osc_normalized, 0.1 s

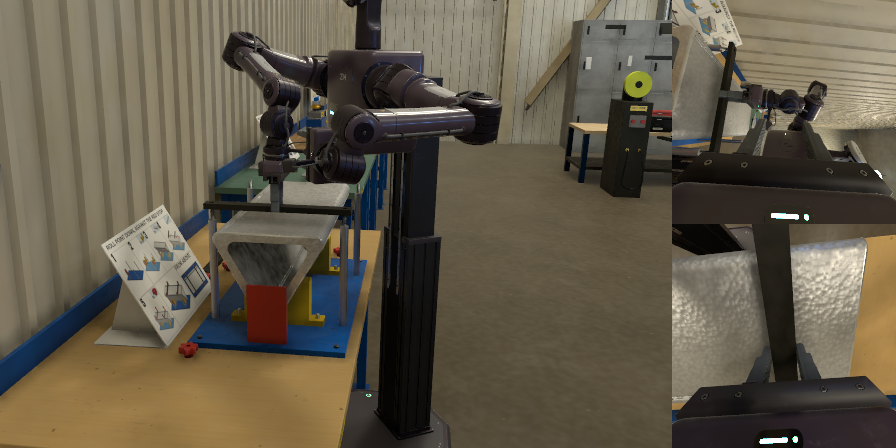R 347 99 323, 0 0 -100, 50 87 0, 34. L 359 330 506, 4 -100 2, 0 2 100, 52. Base. Camera 827 1632 715, -37 -89 -27, -92 38 2

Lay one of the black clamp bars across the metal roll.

[0.002, -0.002, -0.012, 0.000, 0.000, 0.000, 1.00, 0.000, 0.000, 0.000, 0.000, 0.000, 0.000, 0.06, 0.000, 0.000, 0.000]
